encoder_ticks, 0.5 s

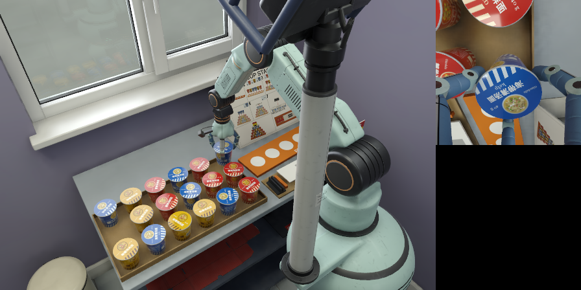R joints -3 49 93 -1 33 41, 543 26 105, 1 0 -100, 79 -61 1, 69, tips 0 -42 147, 37 21 146, -37 21 146. Torso joints 322. Base. Camera -343 583 1014, 65 -39 -65, -55 -84 -4
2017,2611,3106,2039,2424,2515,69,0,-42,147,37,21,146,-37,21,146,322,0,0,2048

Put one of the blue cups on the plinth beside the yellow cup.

2161,2577,3131,2060,2433,2130,54,0,-33,145,25,15,144,-24,14,144,322,0,0,2048
